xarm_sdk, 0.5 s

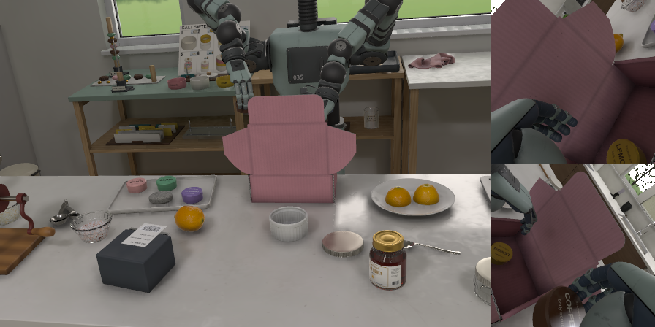R 567 -136 232, 2 1 -100, 93 36 2, 51, tips 13 7 104, 18 71 105, 4 71 105, -10 66 102. L 611 43 127, 19 -7 -98, -93 30 -20, 66, tips 13 0 105, 18 -79 105, 3 -79 106, -11 -79 102. Base. Camera 1956 162 655, -90 -21 -39, -18 98 -10
right.set_servo_cartesian([566.5, -136.3, 232.4, 179.0, -0.2, 111.3])
right.set_gripper_position(541)
right.move_thumb(13.0, 7.0, 104.3)
right.move_index(17.5, 70.7, 105.2)
right.move_middle(3.6, 71.0, 105.1)
right.move_ring(-10.3, 65.5, 102.3)
left.set_servo_cartesian([610.7, 42.8, 127.2, -168.3, -0.7, -107.9])
left.set_gripper_position(700)
left.move_thumb(12.6, 0.1, 104.6)
left.move_index(17.8, -78.8, 105.4)
left.move_middle(3.0, -78.9, 105.5)
left.move_ring(-10.7, -78.8, 102.4)
base.move(0.0, 0.0, 0.0)

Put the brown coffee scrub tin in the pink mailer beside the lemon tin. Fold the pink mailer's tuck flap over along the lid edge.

right.set_servo_cartesian([625.7, -60.8, 150.5, 176.9, 0.0, 104.4])
right.set_gripper_position(385)
right.move_thumb(13.3, 21.9, 103.3)
right.move_index(16.9, 62.0, 104.4)
right.move_middle(3.4, 66.4, 104.5)
right.move_ring(-10.3, 65.4, 102.3)
left.set_servo_cartesian([568.5, 69.3, 111.8, -156.9, -0.5, -112.2])
left.set_gripper_position(701)
left.move_index(17.7, -79.0, 105.4)
left.move_middle(3.1, -79.4, 105.5)
left.move_ring(-10.7, -79.0, 102.4)
base.move(0.2, 0.0, 0.0)
